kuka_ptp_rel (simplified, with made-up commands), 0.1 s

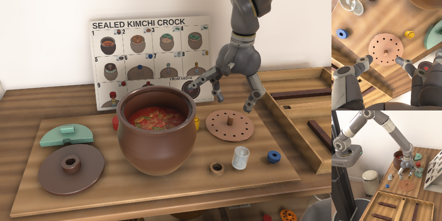R joints 3 40 5 102 -17 45 -47, 609 11 981, -1 0 -100, 77 64 -1, 62, tips 0 -51 176, 30 125 157, 0 34 178, -30 125 157. Torso joints 886. Base. Camera 19 356 1444, 77 -19 -61, -24 -97 0

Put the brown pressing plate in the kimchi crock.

PTP_REL {A1 0.10, A2 1.17, A3 -0.17, A4 -0.26, A5 0.14, A6 -1.22, A7 0.38}
GRIP(48.7)
SET_thumb({thumb_x 0.0, thumb_y 2.8, thumb_z 0.0})
